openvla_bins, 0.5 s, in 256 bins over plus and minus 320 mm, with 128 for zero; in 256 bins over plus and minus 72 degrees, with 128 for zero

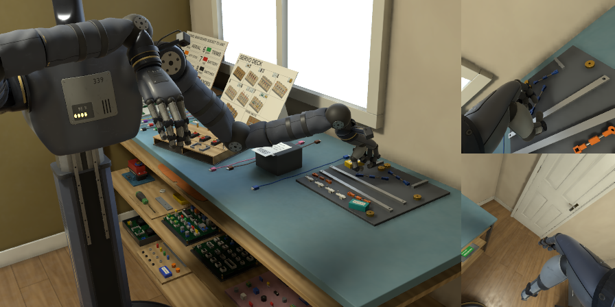R -122 -45 1067, 5 92 40, 52 31 -79, 96, tips 15 -12 123, 21 106 124, 4 106 125, -13 107 122, -28 104 102. L 409 51 1568, 5 92 40, -84 25 -48, 9, tips 18 -30 106, 18 -65 107, 6 -43 74, -10 -40 66, -22 -39 60. Base. Camera 1544, -5 -92 -40

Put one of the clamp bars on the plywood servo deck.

128 128 128 128 128 128 255 128 128 128 128 128 128 128 128 128 128 128 128 128 128 128 129 136 130 128 128 128 23 128 128 128 128 128 128 128 128 128 128 128 128 128 128 128 128 128 128
